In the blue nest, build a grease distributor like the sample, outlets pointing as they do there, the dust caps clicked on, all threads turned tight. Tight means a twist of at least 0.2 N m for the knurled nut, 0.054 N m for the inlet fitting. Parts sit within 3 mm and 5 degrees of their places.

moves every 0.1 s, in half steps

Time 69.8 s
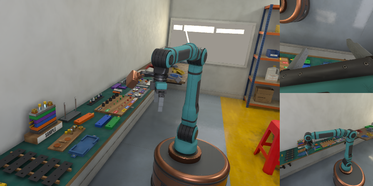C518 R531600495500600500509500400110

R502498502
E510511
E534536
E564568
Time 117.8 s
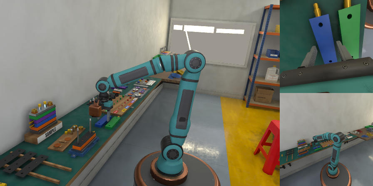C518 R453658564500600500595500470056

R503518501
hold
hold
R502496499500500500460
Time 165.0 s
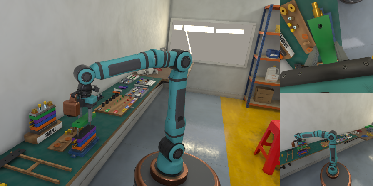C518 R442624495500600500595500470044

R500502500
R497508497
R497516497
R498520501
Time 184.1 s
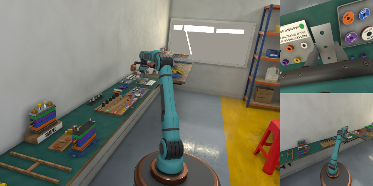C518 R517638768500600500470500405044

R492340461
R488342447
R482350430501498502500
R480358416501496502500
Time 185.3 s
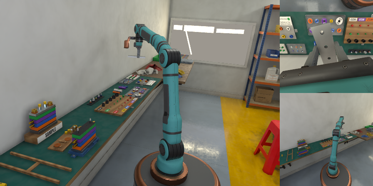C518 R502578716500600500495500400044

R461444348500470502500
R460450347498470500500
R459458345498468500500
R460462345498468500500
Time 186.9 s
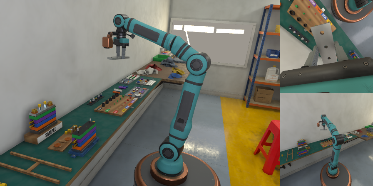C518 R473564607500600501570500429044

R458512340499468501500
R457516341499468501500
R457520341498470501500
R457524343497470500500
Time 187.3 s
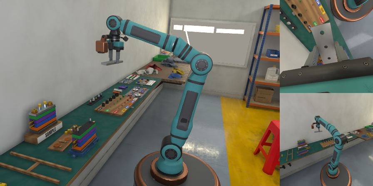C518 R465567579500600501582501443044

R455528342497470500500
R457532344496472501500
R458540343497474502500
R458544345498476501500
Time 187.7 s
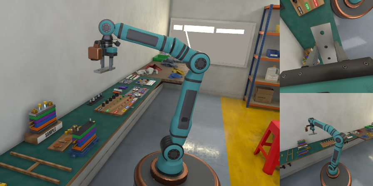C518 R459572556500600501590500456044

R459552347498476501500
R457556348498476501500
R458566353
R462574358498492501500
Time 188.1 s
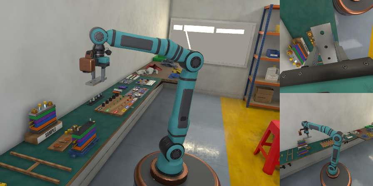C518 R452582530500600501595500469044

R465588366
R466600374
R469616390
R475628409
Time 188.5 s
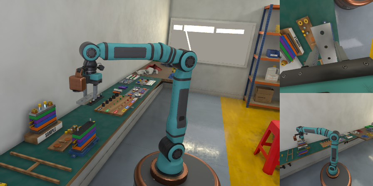C518 R445602505500600501595500470044

R482628436
R490618461
R494594481
R500566494
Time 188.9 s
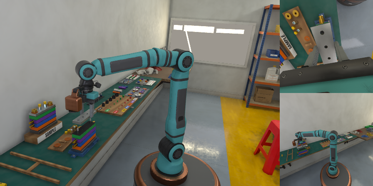C518 R443621498500600501595500470044

R500536500
hold
hold
hold
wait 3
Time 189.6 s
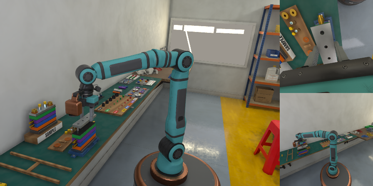C518 R443625498500600500595500470044

R501496504
hold
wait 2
R499502498
R496510495
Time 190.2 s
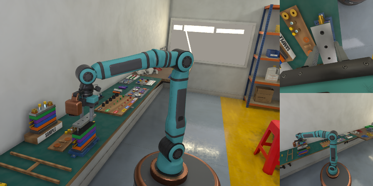C518 R443625499500600500595500470044

R496516495
R499520498
R503524501
R503528501
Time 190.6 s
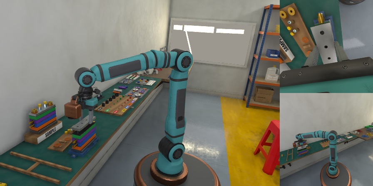C518 R442629498500600500595500470044

R501520502
R501510502
hold
R503496501
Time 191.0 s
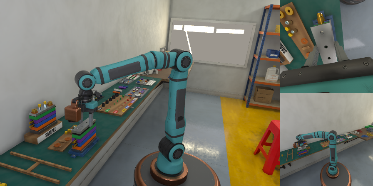C518 R442632498500600500595500470044

hold
R503496501
R503504501
R501512502
R501512502
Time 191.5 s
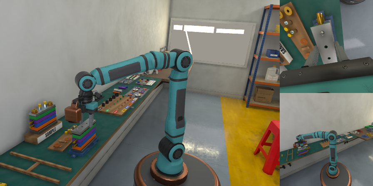C518 R442633498500600500595500470044

hold
hold
R503500501500500500512
hold
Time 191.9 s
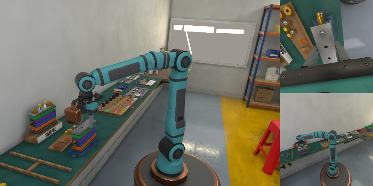C518 R442634498500600500595500470047

hold
hold
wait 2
R501480502
R497462503500498500500
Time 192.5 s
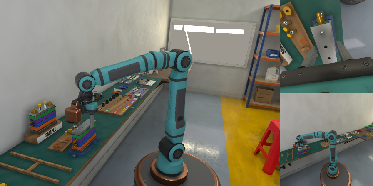C518 R442633498500600500595500470056

R470448510
R436450518
R400482529
R385518534
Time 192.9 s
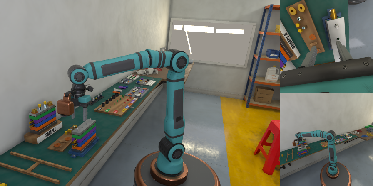C518 R430627501500600500596500470056

R392564531
R415592524500500500485
R448602516
R474596510
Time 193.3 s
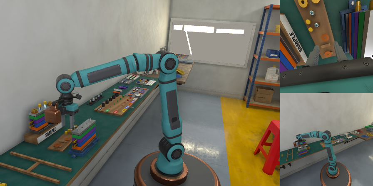C518 R417640505501600500595499470041

R493576504
R499554503
R503528501
hold
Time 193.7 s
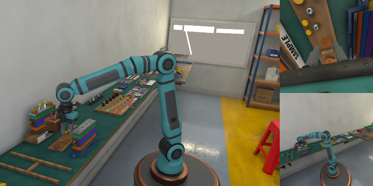C518 R415651505501600500596500470041

hold
hold
R501510502
R501520502
R501532502
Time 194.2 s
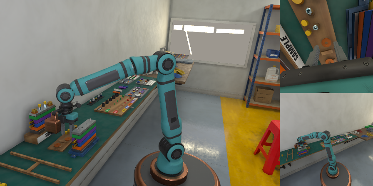C518 R415653505501600500596500470041

R502534499
R502528499
R503518501
R501508502
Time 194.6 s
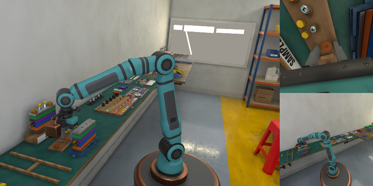C518 R415659505501600500596500470041

hold
hold
R503498501499500503487
hold
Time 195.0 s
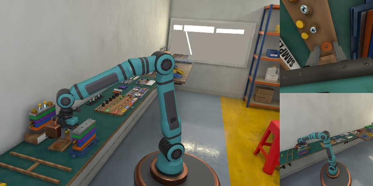C518 R415659505500600500596500470031

R503498501
R501498502500500500500
hold
hold
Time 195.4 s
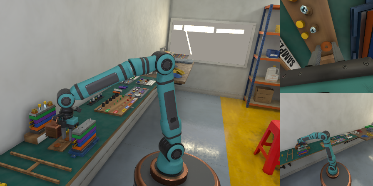C518 R415659505500600500596500470031

hold
R503478501
R504454499
R513414488
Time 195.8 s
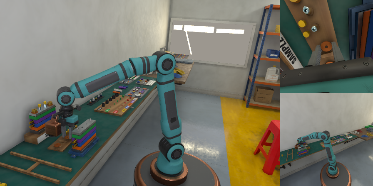C518 R415655505500600500596500470031

R524388476
R541370456
R555370441
R566376427
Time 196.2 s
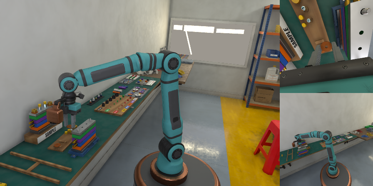C518 R422633497499600500596501470031

R569384420
R568402422
R562422431
R549454449
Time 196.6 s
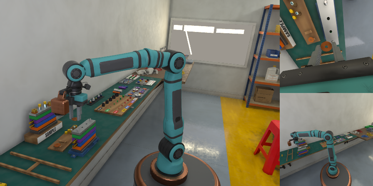C518 R433618485499600500596501470031

R532480467
R516496485
hold
hold
hold
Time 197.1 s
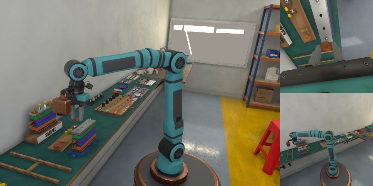C518 R437616480500600500596500470031

R503524501
R503548501
R503562501
R503552501
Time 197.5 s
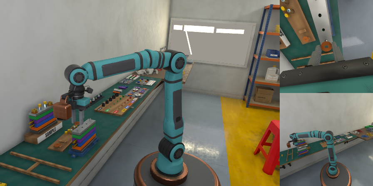C518 R437623480500600500596500470031

R503538503
R503526503
R501522502
R501520502
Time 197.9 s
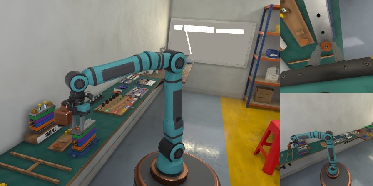C518 R437629480500600500596500470031

hold
hold
R503498501
hold
hold
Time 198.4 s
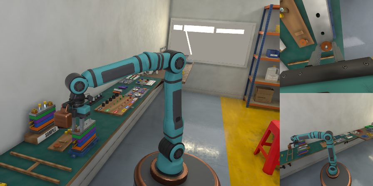C518 R437631480500600500596500470031

R501498502500500500510
R501498504500500500509
hold
hold
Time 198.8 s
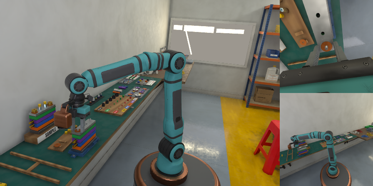C518 R437631480500600500596500470040

R503496501
hold
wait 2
R501480502
R497462503
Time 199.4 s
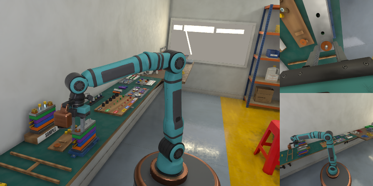C518 R437631480500600500596500470040

R471448509
R440454516
R405488523
R387530528
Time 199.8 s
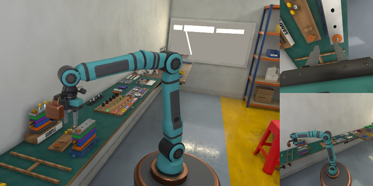C518 R425624483500600500596500470040

R389572528
R405594525
R434600518
R462594512
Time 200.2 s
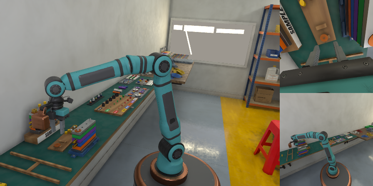C518 R410641486500600500596500470040

R483574507
R495552506
R501528502
hold
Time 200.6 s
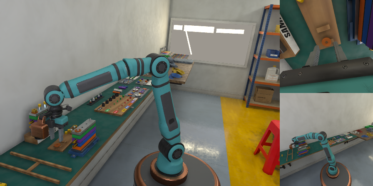C518 R408650487500600500596500470040

hold
hold
R501508502
R501520502
R501532502
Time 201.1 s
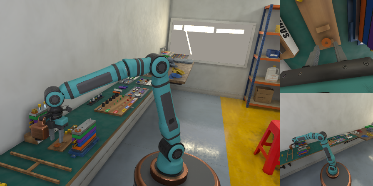C518 R408651487500600500596500470040

R501532502
R503526501
R503518501
hold
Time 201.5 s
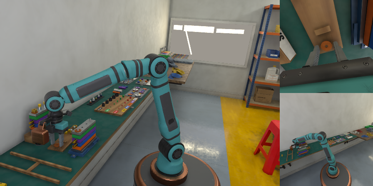C518 R408657487500600500596500470040

hold
hold
R501498502500500500488
hold
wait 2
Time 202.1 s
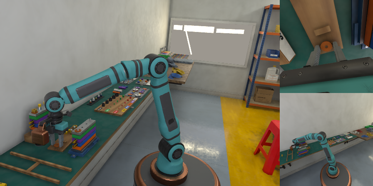C518 R408657487500600500596500470031

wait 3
R503498501500500500496
hold
hold
R503474503
R506448505
R524408516
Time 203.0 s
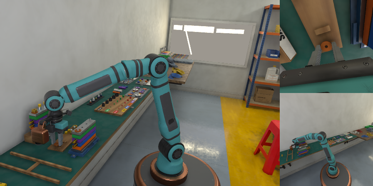C518 R408656487500600500596500470031

R549382529
R577370545
R597374556
R612388564
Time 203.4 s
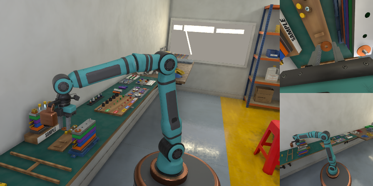C518 R419634493500600500596500470031

R617398567
R614412565
R602428559
R579458545
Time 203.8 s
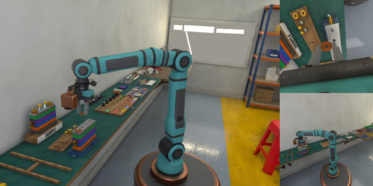C518 R439618504499600500596501470031

R551484530
R528500516
hold
hold
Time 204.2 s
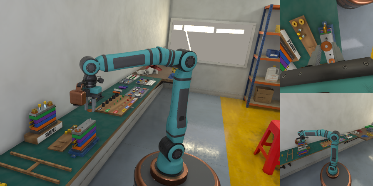C518 R445616508500600500596500470031

hold
R500524500
R502548499
R503562501
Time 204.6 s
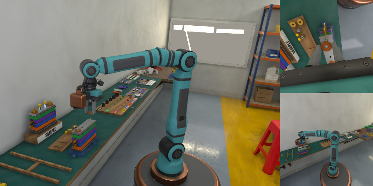C518 R445621508500600500596500470031

R503552501
R503538501
R503526501
R503522501
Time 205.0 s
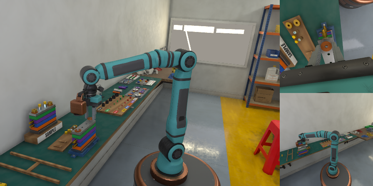C518 R445629508500600500596500470031

R503520501
hold
R501506502
hold
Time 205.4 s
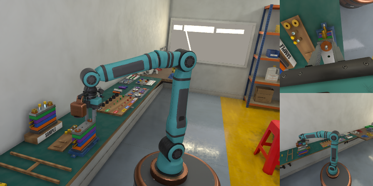C518 R445631508500600500596500470031

hold
R503498501500500500510
R503498501500500500509
hold
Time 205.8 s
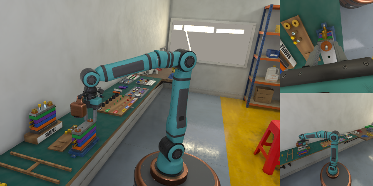C518 R445631508500600500596500470040

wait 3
R502480499
R497462505500502500500
R478454532500518500500
R454464562500538500500
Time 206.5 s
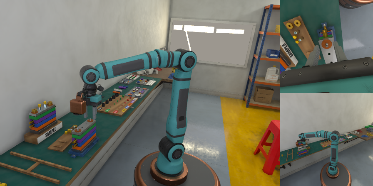C518 R444626509500600500595500468040

R432494592500560500500
R422524604500572500495
R424558601501578502500
R436580590501578502500
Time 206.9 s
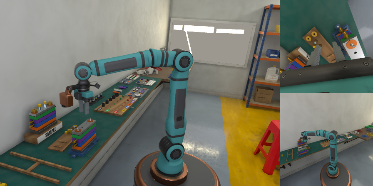C518 R432629525501600500575499434035

R455592564501568502500
R472592540501554501500
R489576519502532501500
R498554508
